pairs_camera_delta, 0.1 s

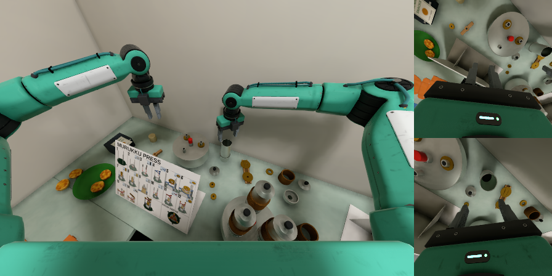R 99 -8 657, 0 68 73, 92 -29 27, 72. L -216 -93 568, 0 68 73, 100 -1 1, 26. Base. Head 0 47. Camera 719, 0 -68 -73

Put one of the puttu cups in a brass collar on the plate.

R: position x=+48 y=+3 z=-27 rotation rx=-0.1 ry=+4.6 rz=+4.9 grip=+5 | L: position x=+0 y=+0 z=+0
